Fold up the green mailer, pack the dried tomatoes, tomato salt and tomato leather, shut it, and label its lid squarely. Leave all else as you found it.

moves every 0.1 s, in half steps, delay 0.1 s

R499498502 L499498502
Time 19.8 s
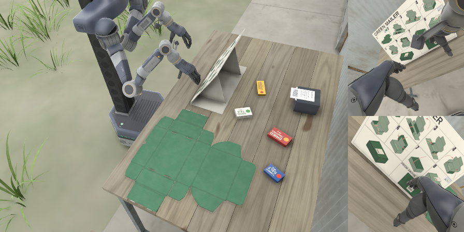C550 R502755536500600500595500469096t515488623i521606624m504606625r487607622l472604602e422754521 L490733586500600500405500531096t515512623i521394624m504394625r487393622l472396602e410733603

E509504
E533514
E566528
L498500504 E598542
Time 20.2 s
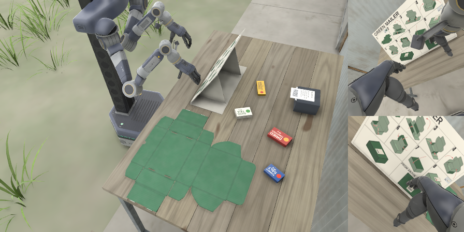C550 R502755536500600500595500469096t515488623i521606624m504606625r487607622l472604602e422754521 L491733586500600500405500531096t515512623i521394624m504394625r487393622l472396602e410733603

E621552
E631556
E626553
E606545
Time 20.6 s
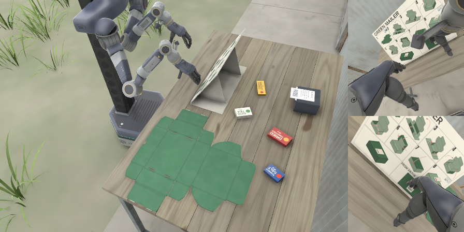C550 R502755536500600500595500469096t515488623i521606624m504606625r487607622l472604602e422754521 L491733586500600500405500531096t515512623i521394624m504394625r487393622l472396602e410733603

E573531
hold
hold
hold
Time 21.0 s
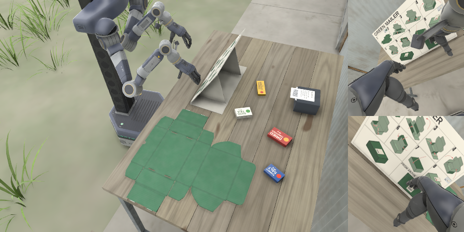C550 R502755535500600500595500469096t515488623i521606624m504606625r487607622l472604602e422754521 L490733586500600500405500531096t515512623i521394624m504394625r487393622l472396602e410733603

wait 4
L499498503
L501494502497500499500
L506488500494502496500e510502499
L514482498494504494500e520506498
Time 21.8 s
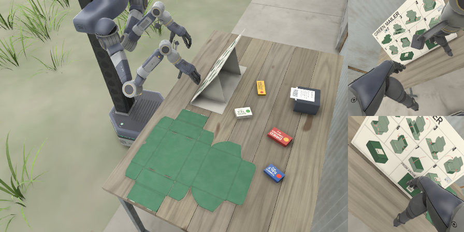C550 R502755535500600500595500469096t515488623i521606624m504606625r487607622l472604602e422754521 L491732586501600499405501531096t515512623i521394624m504394625r487393622l472396602e411733603

L518474496491504490500e528506497
L522466497487504487500e533508498
L526458496486508483500e539508498
L530450495486510482500e548510499
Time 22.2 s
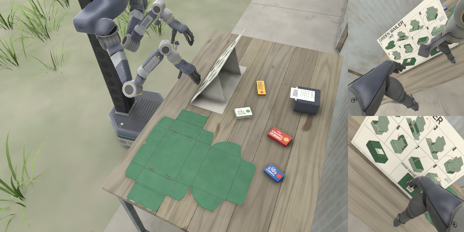C550 R502755535500600500595500469096t515488623i521606624m504606625r487607622l472604602e422754521 L496726584509599491407511534096t515512623i521394624m504394625r487393622l472396602e418735602

L530442497484510478500e555512501
L528438497486514475500e560514504
L526434496486516471500e564514509
L522428495488518468500e569516513
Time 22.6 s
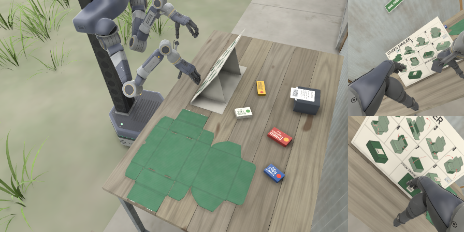C550 R502755535500600500595500469096t515488623i521606624m504606625r487607622l472604602e422754521 L503713582525595480414531541096t515512623i521394624m504394625r487393622l472396602e431737603

L515428495491522465500e576516520
L506432494495526464500e578518525
L498438492498528461500e577518532
L491448490502530461500e580520539
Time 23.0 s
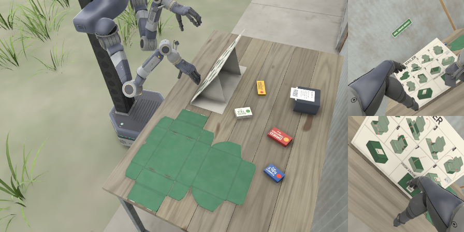C550 R502755536500600500595500469096t515488623i521606624m504606625r487607622l472604602e422754521 L507695579547582468438557554096t515512623i521394624m504394625r487393622l472396602e448741608

L484458490507532462500e580518548
L480472490512532465500e580516554
L480488492515530468500e577514561
L489502497516526472500e575512568
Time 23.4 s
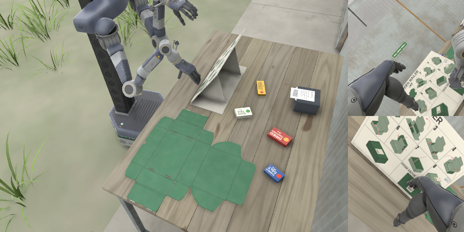C550 R502755536500600500595500469096t515488623i521606624m504606625r487607622l472604602e422754521 L504689577559572462466564569096t515512623i521394624m504394625r487393622l472396602e465744620

L499512503518522477500e572508573
L509520510518518486500e567502577
L521524519518514490500e561498583
L527530525517510494500e554498588
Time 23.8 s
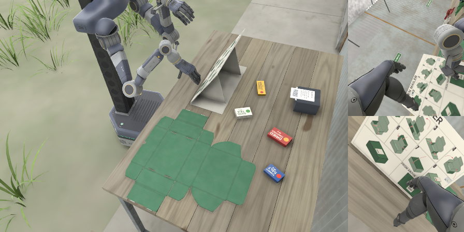C550 R502755535500600500595500469096t515488623i521606624m504606625r487607622l472604602e422754521 L505692577564568463487557581096t515512623i521394624m504394625r487393622l472396602e480745637

L533538531516508499500e547498592
L535544537518506503500e539496595
L534550541519504507500e531494597
L532554546518502511500e523494598
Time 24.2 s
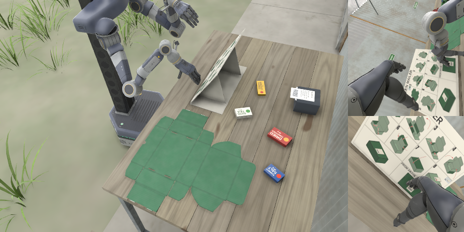C550 R502755536500600500595500469096t515488623i521606624m504606625r487607622l472604602e421754521 L513702584562572470492544589096t515512623i521394624m504394625r487393622l472396602e489744658

L529560552517500513500e515496598
L527562557516500516500e506496597
L523562560515500520500e498494593
L520562563511498522500e490494592
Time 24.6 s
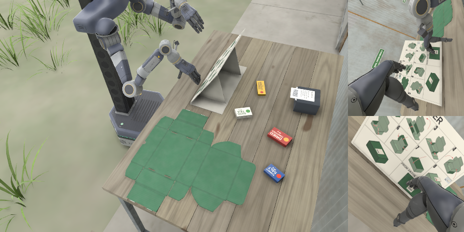C550 R502755536500600500595500469096t515488623i521606624m504606625r487607622l472604602e422754521 L519716596553582480488531594096t515512623i521394624m504394625r487393622l472396602e491742679

L515560565509496522500e484494587
L510558564510496524500e480494580
L505554561508494525500e475492573
L501550561505492523500e471494568
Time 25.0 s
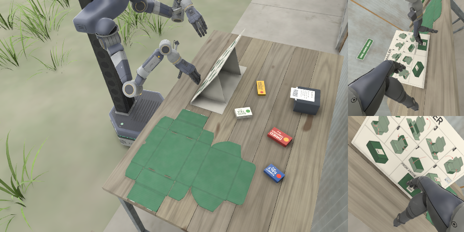C550 R502755536500600500595500469096t515488623i521606624m504606625r487607622l472604602e422754521 L522730610538591487481521596096t515512623i521394624m504394625r487393622l472396602e486741697

L498546558504492524500e472494562
L496542554502494525500e472494555
L493538551501494523500e470494550
L491532545500492519500e470494543
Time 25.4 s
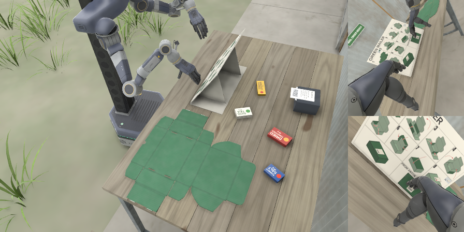C550 R502755536500600500595500469096t515488623i521606624m504606625r487607622l472604602e422754521 L521740623522597491472515595096t515512623i521394624m504394625r487393622l472396602e479740710

L492526540499492517500e474496536
L490522535499494515500e476496531
L490518528498494513500e480496523
L493514523499496511500e483496518
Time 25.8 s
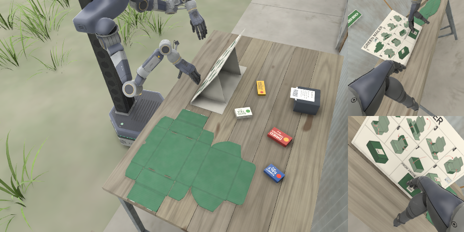C550 R502755536500600500595500469096t515488623i521606624m504606625r487607622l472604602e422754521 L519746631510599491465512593096t515512623i521394624m504394625r487393622l472396602e473740718

L493510517501496508500e488496514
L495508510500498506500e492498509
L497504505
L499500503
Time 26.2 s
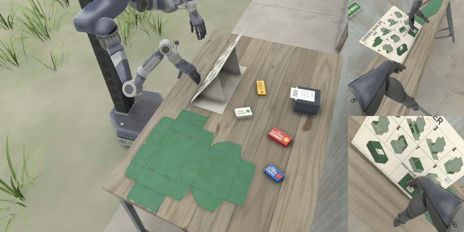C550 R502755536500600500595500469096t515488623i521606624m504606625r487607622l472604602e422754521 L517749635504599490462510592096t515512623i521394624m504394625r487393622l472396602e471739720

hold
hold
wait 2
L496496499
hold
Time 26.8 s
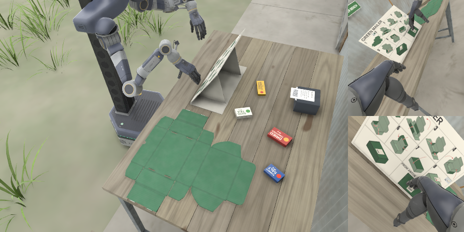C550 R502755536500600500595500469096t515488623i521606624m504606625r487607622l472604602e421754521 L517749635504599491463510592096t515512623i521394624m504394625r487393622l472396602e471739720

hold
R492496515499486498500 L495494516500512500500
R489492531501472496500 L493488532502524499500
R487490538501468496500 L493486538504526499500
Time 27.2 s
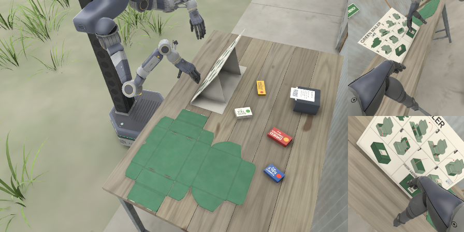C550 R501754539501600500598499479096t515488623i521606624m504606625r487607622l472604602e420755522 L517747638503600491471510595096t515512623i521394624m504394625r487393622l472396602e470739721

R486490536501468496500 L493488538504528501500
R488490535501468496500 L493488538503528501500
R490490535501468496500 L493488536503528501500
R488490535501468496500 L493488538504528501500
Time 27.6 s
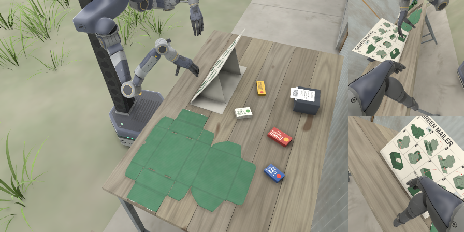C550 R499752547504600501600495504096t515488623i521606624m504606625r487607622l472604602e419756522 L515745646501600493492507599096t515512623i521394624m504394625r487393622l472396602e470736722

R488490533501468497500 L492488534504526501500
R488490533501468497500 L494492521503516501500e504484507
R488492533501468496500
R488492533501468496500 L498500501500500500500
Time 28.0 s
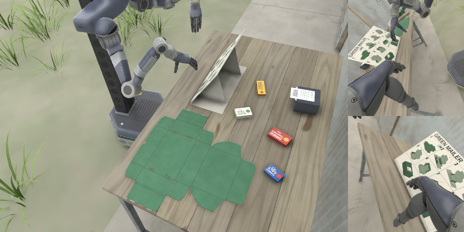C550 R497750555507600503596493529096t515488623i521606624m504606625r487607622l472604602e420756522 L515743651500600494505506600096t515512623i521394624m504394625r487393622l472396602e471733724

R488490535501468496500e503494495
R488490535501468496500
R487492531501470496500 L497498499
R492494520501480497500
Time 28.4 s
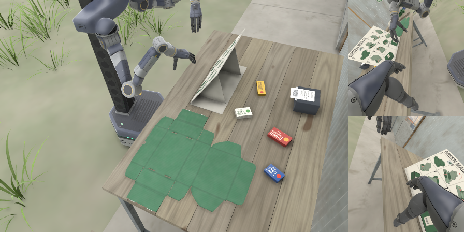C550 R494748563509599505585489552096t515488623i521606624m504606625r487607622l472604602e420755522 L515743651500600494504506600096t515512623i521394624m504394625r487393622l472396602e471733724

hold
hold
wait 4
R496500499
hold
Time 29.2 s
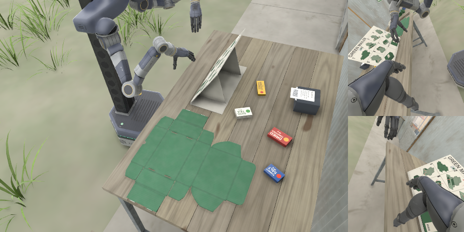C550 R494748563509599506584489553096t515488623i521606624m504606625r487607622l472604602e420755522 L515743651500600494504506600096t515512623i521394624m504394625r487393622l472396602e471733724

hold
R498498501
hold
R498488501e502488499 L498490501e501490497
R497474499e502472499 L498474501e501474497
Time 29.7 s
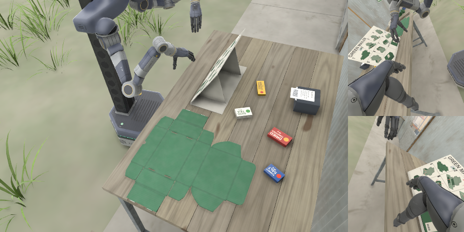C550 R494746563509599505584489553096t515488623i521606624m504606625r487607622l472604602e421754522 L515742651500600494504506600096t515512623i521394624m504394625r487393622l472396602e471733724

R497460499e502460499 L497458499e504460499
R497450499e506454498 L497448499e506454498
R498450501e508452498 L497450499e506454498
R498458501e504458499 L498458501e502460499
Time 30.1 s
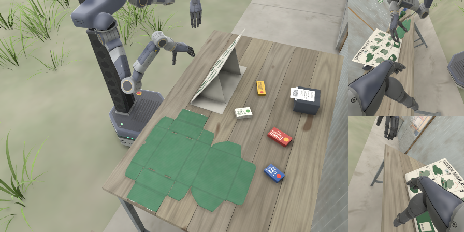C550 R494736563509599505584489553096t515488623i521606624m504606625r487607622l472604602e421745521 L514731651500600494504506600096t515512623i521394624m504394625r487393622l472396602e471723724

R498462501e500462500 L498464501e500462500
R497464499e499464503 L498466501e499464498
R497474499e494470506 L497474499e497470499
hold
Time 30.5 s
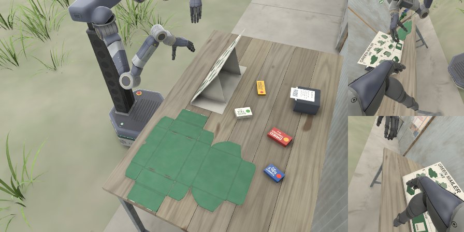C550 R494730563509599505584489553096t515488623i521606624m504606625r487607622l472604602e421737521 L515725651500600494504506600096t515512623i521394624m504394625r487393622l472396602e471715724

hold
hold
hold
hold
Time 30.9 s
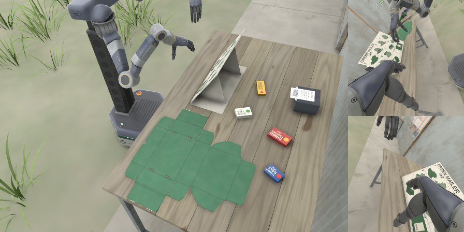C550 R494730563509599505584489553096t515488623i521606624m504606625r487607622l472604602e420737522 L515725651500600494504506600096t515512623i521394624m504394625r487393622l472396602e471715724

hold
B500496499
L498498501 B500490499
B499483498
B499476497
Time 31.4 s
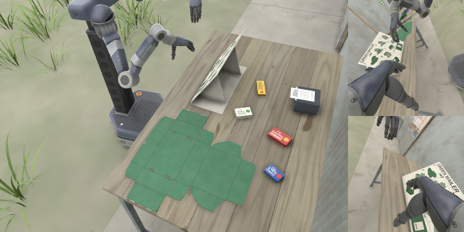C550 R493730560509599505584490553096t515488623i521606624m504606625r487607622l472604602e419737518 L514725648500600494505506600096t515512623i521394624m504394625r487393622l472396602e470715720

B499470496
B499465495
B498460495
B498454494
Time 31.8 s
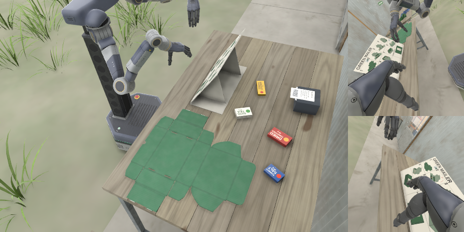C550 R487730546509599505585489552096t515488623i521606624m504606625r487607622l472604602e412737503 L509725634500600494506506600096t515512623i521394624m504394625r487393622l472396602e466715704

B498449494
B498445493
B497442492
B497438492
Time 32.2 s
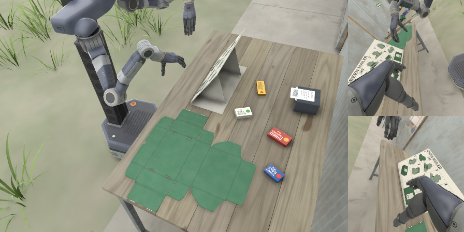C550 R477730522509599505586489550096t515488623i521606624m504606625r487607622l472604602e401737480 L501725610500600494508506600096t515512623i521394624m504394625r487393622l472396602e459715680

B497435492
B497433491
B497431491
B497429491
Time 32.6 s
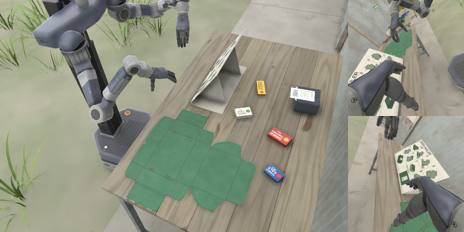C550 R464730493509599505587489548096t515488623i521606624m504606625r487607622l472604602e386737452 L490725579499600494511506599096t515512623i521394624m504394625r487393622l472396602e450715650

B497428491
B497429490
B497429490
B497430491
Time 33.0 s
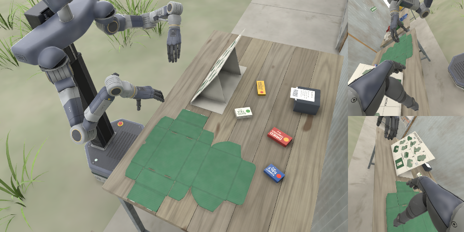C550 R449730461510599505588489545096t515488623i521606624m504606625r487607622l472604602e370737422 L478725546499600494514506599096t515512623i521394624m504394625r487393622l472396602e439715619

B497432492
B497434491
B497436491
B498440492
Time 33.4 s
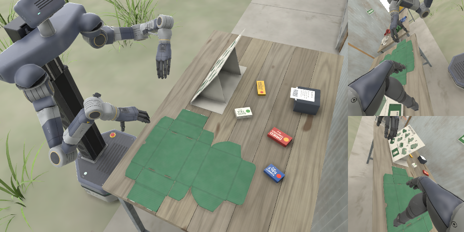C550 R434730431510599504590489543096t515488623i521606624m504606625r487607622l472604602e354737395 L465725516499600494516506599096t515512623i521394624m504394625r487393622l472396602e428715589

B498444493
B498448493
B498452494
B498457495
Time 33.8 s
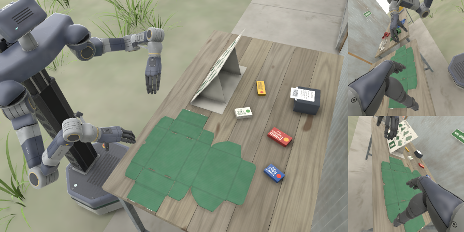C550 R421730407510599504591489541096t515488623i521606624m504606625r487607622l472604602e341737374 L454725491499600495518506598096t515512623i521394624m504394625r487393622l472396602e419715567

B498463495
B499469496
B499474497
B499480498
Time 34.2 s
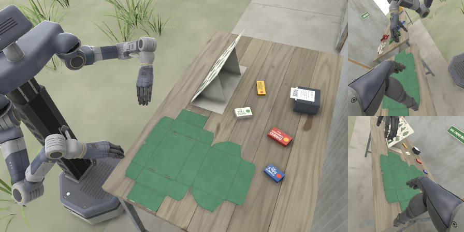C550 R412730392510599504591489540096t515488623i521606624m504606625r487607622l472604602e332737361 L446725475499600495520505598096t515512623i521394624m504394625r487393622l472396602e413715553

B500487498
B500493499
hold
hold
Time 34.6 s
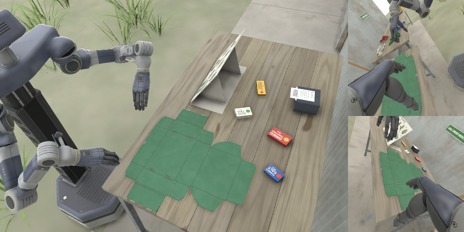C550 R409730387510599504591489539096t515488623i521606624m504606625r487607622l472604602e330737358 L444725470499600495520505598096t515512623i521394624m504394625r487393622l472396602e412715549

hold
hold
hold
hold
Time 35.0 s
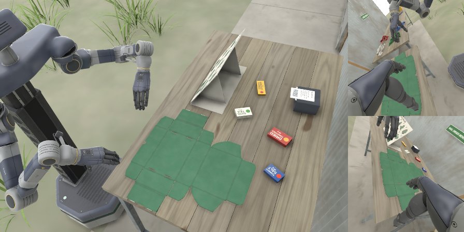C550 R409730387510599504591489539096t515488623i521606624m504606625r487607622l472604602e330737358 L444725471499600494520506598096t515512623i521394624m504394625r487393622l472396602e412715549

Rt518509502i501507497m500503500r500501500
Rt548539497i502520490m500516497r499508497l499502499
Rt559569479i504529482m500529491r498521491l496506496
Rt536588459i505531476m500537482r497525486l492512490
